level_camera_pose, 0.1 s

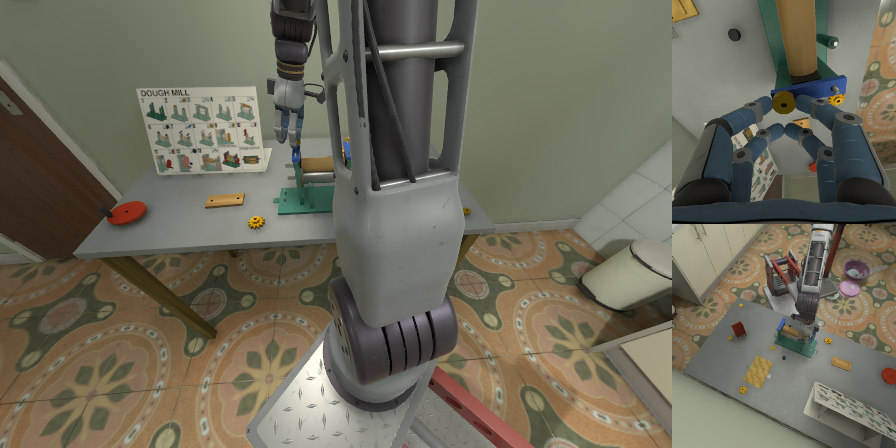R -128 287 591, -17 98 2, -11 0 -99, 23, tips 18 -19 147, 18 20 147, -18 8 147, -18 -7 147. Base. Head -51 47. Camera 480, 0 73 68, 100 0 0
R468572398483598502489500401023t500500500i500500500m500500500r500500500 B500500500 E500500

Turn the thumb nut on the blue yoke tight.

R468572399484598505469500405007t500507497i500490496m500492496r500507496 E501500
